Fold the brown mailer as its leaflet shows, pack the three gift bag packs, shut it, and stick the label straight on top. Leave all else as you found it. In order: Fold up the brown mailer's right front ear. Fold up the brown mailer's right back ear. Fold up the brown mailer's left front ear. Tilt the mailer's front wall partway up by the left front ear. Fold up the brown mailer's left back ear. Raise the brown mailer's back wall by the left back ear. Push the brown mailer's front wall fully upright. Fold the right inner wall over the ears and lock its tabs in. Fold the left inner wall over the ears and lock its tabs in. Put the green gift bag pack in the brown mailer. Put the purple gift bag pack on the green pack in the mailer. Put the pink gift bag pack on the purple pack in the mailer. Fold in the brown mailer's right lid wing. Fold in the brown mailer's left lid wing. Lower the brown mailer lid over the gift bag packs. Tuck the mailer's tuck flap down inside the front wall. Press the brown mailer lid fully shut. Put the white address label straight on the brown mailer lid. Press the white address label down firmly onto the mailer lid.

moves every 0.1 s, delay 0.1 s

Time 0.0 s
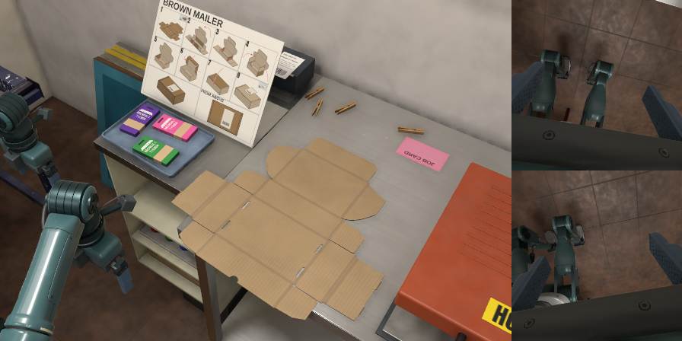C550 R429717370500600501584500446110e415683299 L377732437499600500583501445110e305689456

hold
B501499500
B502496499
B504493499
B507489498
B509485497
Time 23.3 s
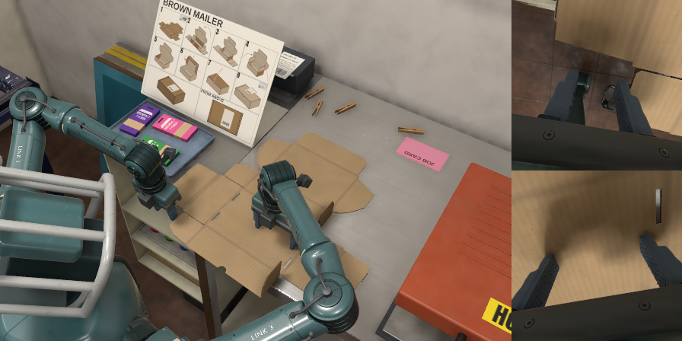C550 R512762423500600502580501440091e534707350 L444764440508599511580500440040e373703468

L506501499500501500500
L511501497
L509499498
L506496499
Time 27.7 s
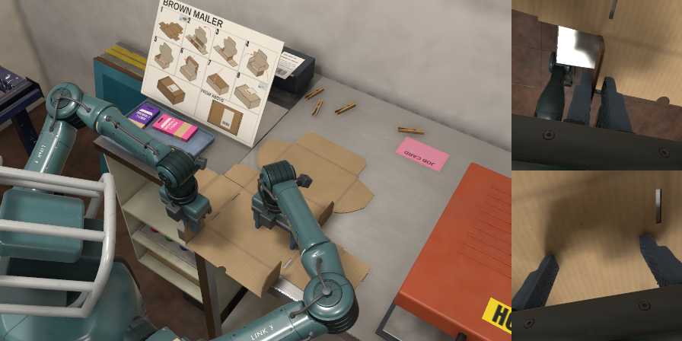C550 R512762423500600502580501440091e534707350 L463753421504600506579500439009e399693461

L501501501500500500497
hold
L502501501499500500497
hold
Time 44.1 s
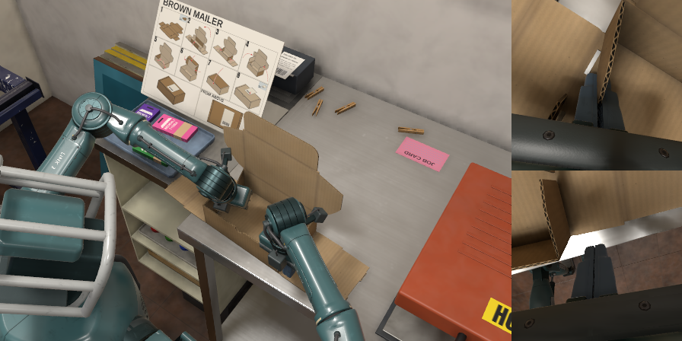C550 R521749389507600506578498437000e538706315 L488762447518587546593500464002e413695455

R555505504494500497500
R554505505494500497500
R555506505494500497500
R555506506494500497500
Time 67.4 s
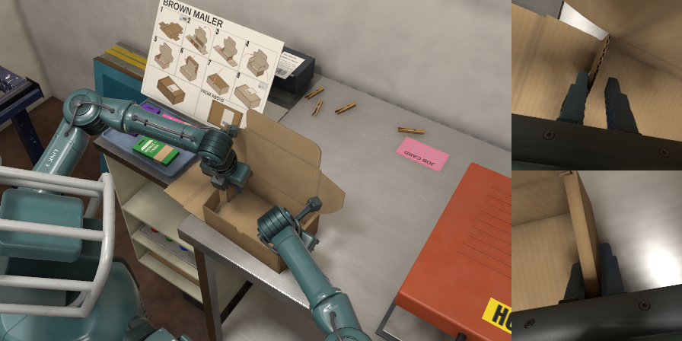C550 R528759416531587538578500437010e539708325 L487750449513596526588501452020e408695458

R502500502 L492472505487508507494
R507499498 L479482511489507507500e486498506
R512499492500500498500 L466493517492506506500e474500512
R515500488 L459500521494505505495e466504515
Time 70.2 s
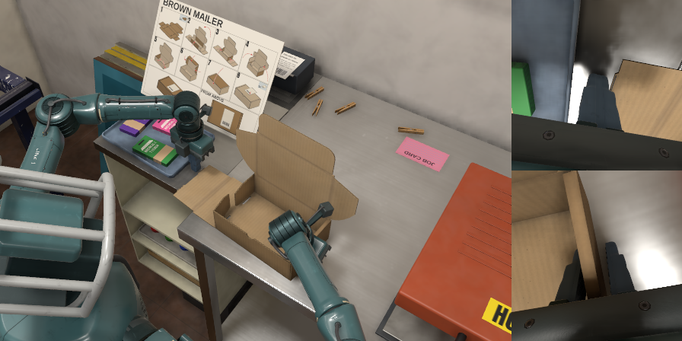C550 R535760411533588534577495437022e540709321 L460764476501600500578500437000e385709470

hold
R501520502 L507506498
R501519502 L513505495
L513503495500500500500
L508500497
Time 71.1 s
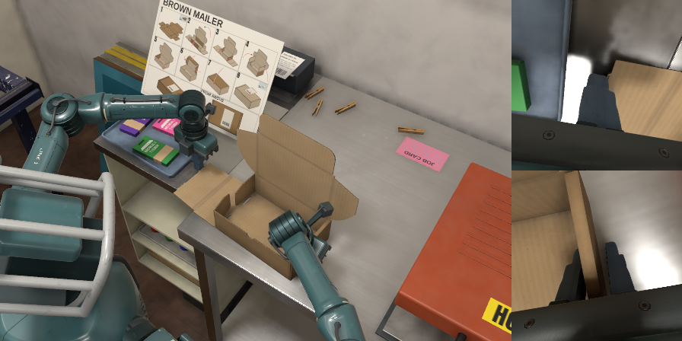C550 R535760411534588534578495437022e540709321 L462761475498600501578502438000e388708469

R501519501 L515481489495500494500
L518483487493500491500
L521488484490500488500e498499500
L523494481489501487500e496505502
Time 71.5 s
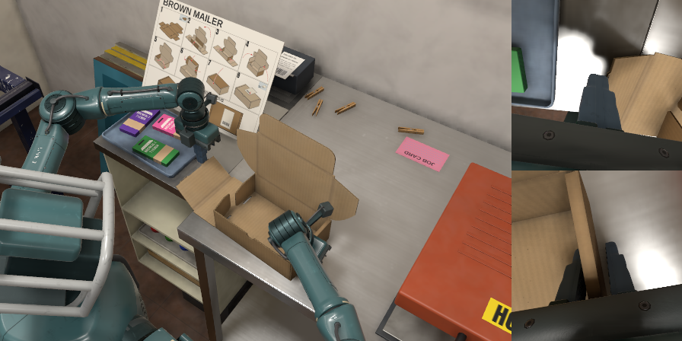C550 R535760411534588535578495437022e540709321 L466751472505600497578494438000e389705468

L522501474488501486500e494510504
L518505471489500487500e491513505
L508509479493500492500
L500517488
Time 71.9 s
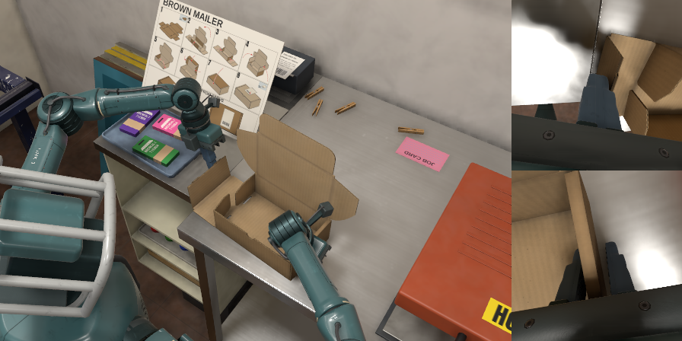C550 R535760411534588534578495437022e539709321 L474749462524595482574470440000e386708469

L496520494500500501500
L495521495501500502500
L494522495
L495521496500500502500
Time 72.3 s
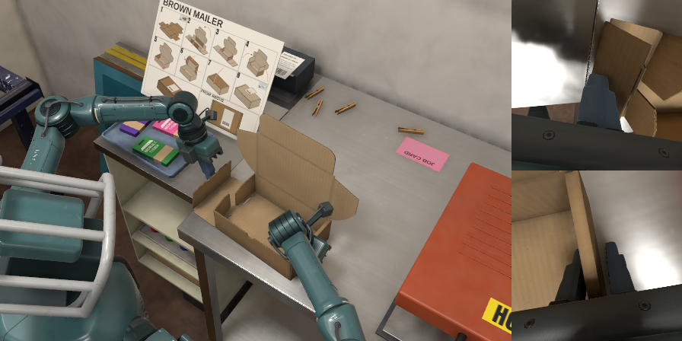C550 R535760411534588534578495437022e539709321 L472756458525595480574468441000e383712471

L497514497
hold
L502504499
hold
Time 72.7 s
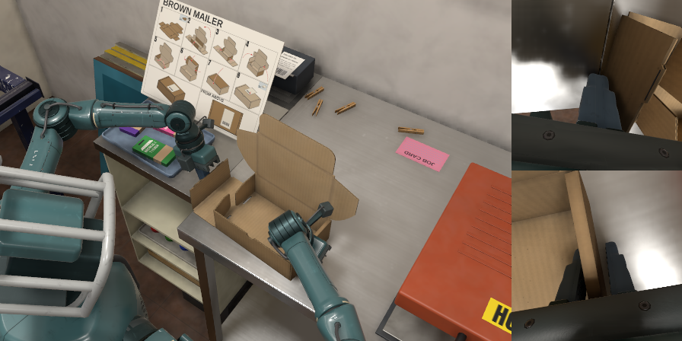C550 R535760411534588534578495437022e539709321 L470761457524595481574469441000e382713471

hold
hold
L504501498500501500510
L507489496498501498506
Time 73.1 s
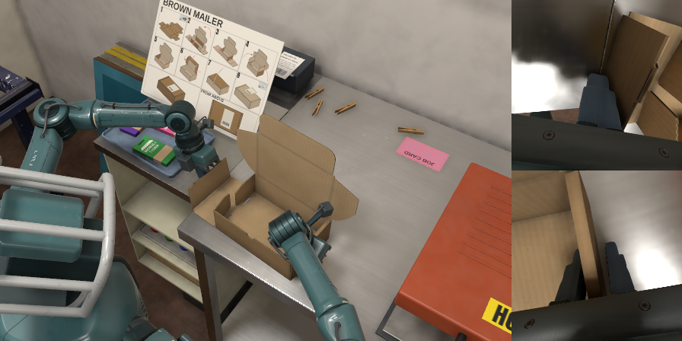C550 R535760411534588534578495437022e539709321 L470761457524595481574469441000e382713471

L511475492496500495517e501491498
L517469488493500491500
L522473484490501488527
L526483481489501487500
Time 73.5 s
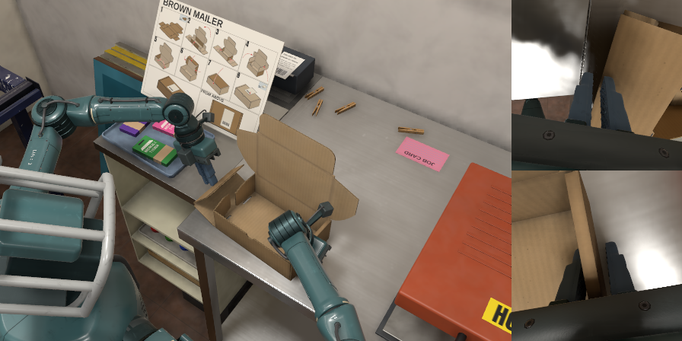C550 R535760411534588534578495437022e539709321 L473752455530592476572461442015e382711471

L528491480491500489515
L528498480
L527500482502500501507
L525503485509499506500e532481490
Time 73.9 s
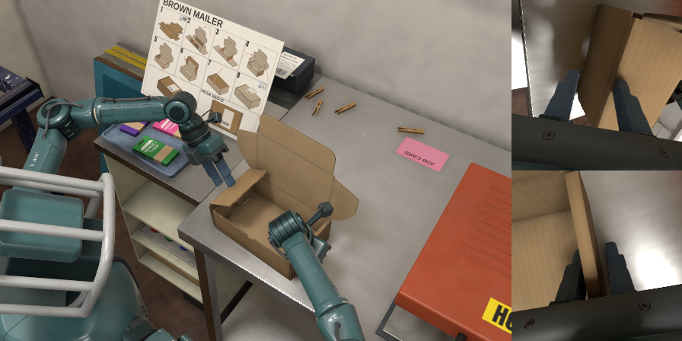C550 R535760411534588534578495437022e540709321 L483746446544583465565444448040e385714471

L523505487513498508506e533475486
L516507492515498509500
L509508498515498509500
L506508501517497508500
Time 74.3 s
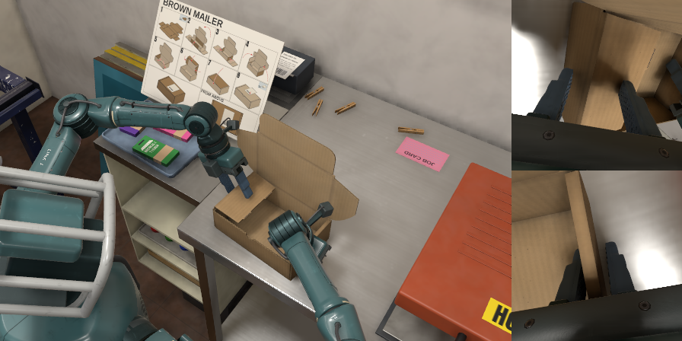C550 R535760411534588534578495437022e539709321 L491747440535591480570460441052e398705466

L505509503517497506500
L504511505517498504500
L503513506518498503492
L502514507518497501500
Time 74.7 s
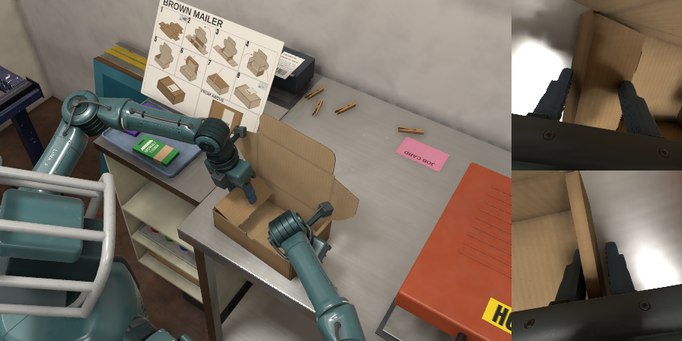C550 R535760411534588534577495437022e539709321 L493751441527596505575482437052e406699460

L501515508518497499500
L501515509517498496493
L501514509516499495500e503491494
L499510508509499496493e500493496
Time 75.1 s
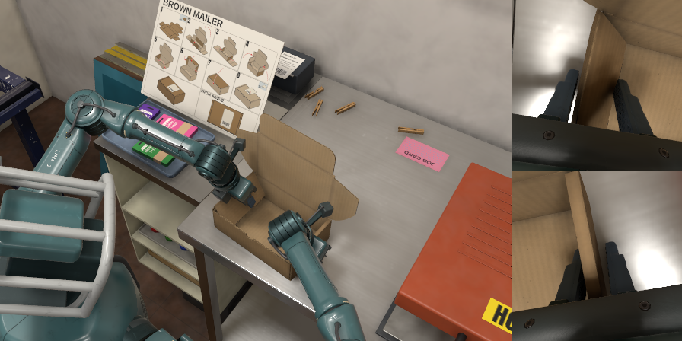C550 R535760411534588534577495437022e539709321 L493756444529591531578497437038e409695457

L497507506503499499500e497498500
L496505507500499501493
L495505507
L494504508500500501493
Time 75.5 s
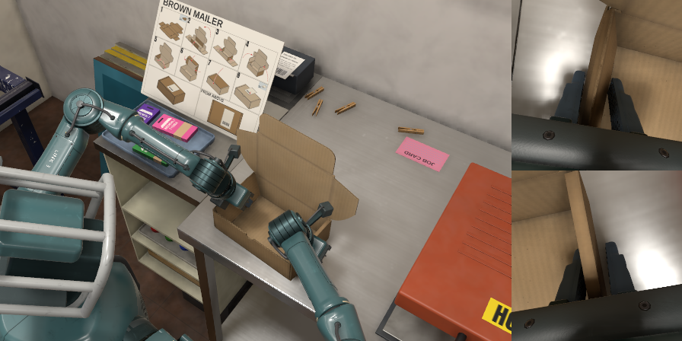C550 R535760411534588534578495437022e539709321 L492758445532586539578499437025e409693456

L495504508
L497503507500499501493
L498502506
L498501506501499502495
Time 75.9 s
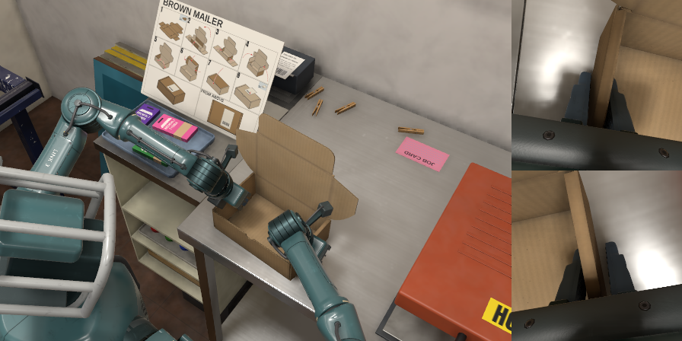C550 R535760411534588534578495437022e539709321 L491759446533586538577499436013e407694457

hold
L499501506501499501496
hold
L499501506500499500497
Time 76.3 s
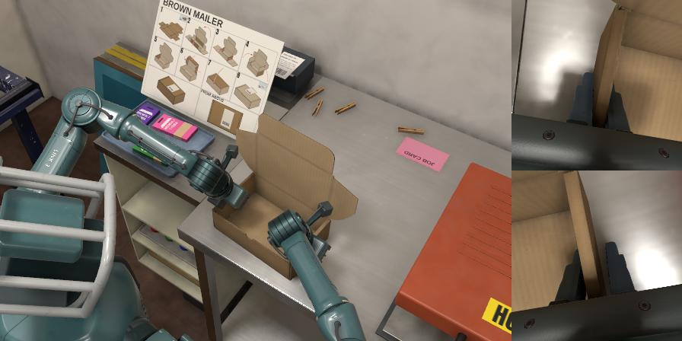C550 R535760411534588534578494437022e539709321 L491759446532587539577500436009e408694457

L499501506500499500497
hold
hold
hold
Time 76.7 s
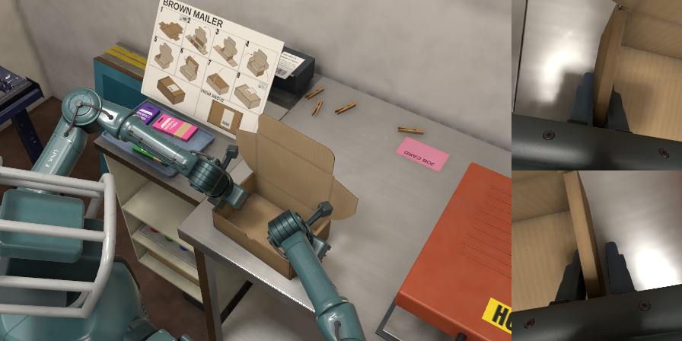C550 R535760411534588534578494437022e539709321 L491760446532587539577500437008e408694457

hold
L499505506
L499510506500499500500
L499514506500499501500
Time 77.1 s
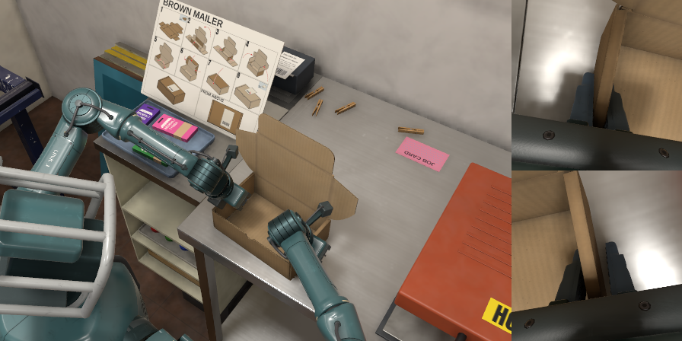C550 R535760411534588534577494437022e539709321 L491760446532587539577500437008e408694457

L499519506
L499524506501498501500
L499527506
L498528506500499503506
